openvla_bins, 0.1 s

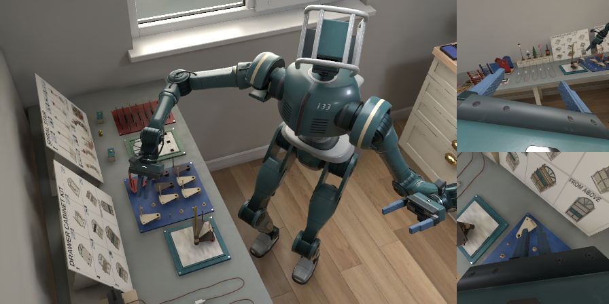R -299 149 1636, -18 96 20, -96 -21 16, 16. L 506 200 1385, -91 32 -25, -36 -34 87, 110. Base. Camera 1411, 4 -69 -73

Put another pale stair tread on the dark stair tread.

128 128 128 128 128 128 37 128 128 128 128 128 128 255 128 128 128
